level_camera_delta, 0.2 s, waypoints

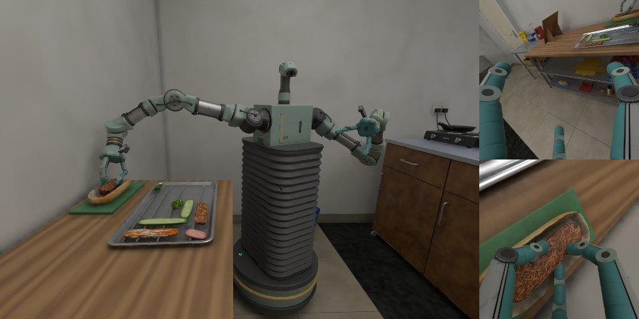R -518 313 868, 6 82 -57, -87 -23 -43, 32, tips 0 -26 147, 18 10 145, -22 14 146. L 489 134 946, -71 27 -65, -69 -12 71, 142, tips 0 82 147, 71 -41 147, -71 -41 147. Base. Camera 389, 0 24 97, 100 -1 0

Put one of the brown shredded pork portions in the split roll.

R500500500500500500485t500504499i500500500m503497499 L500500500500500500500 B500500500
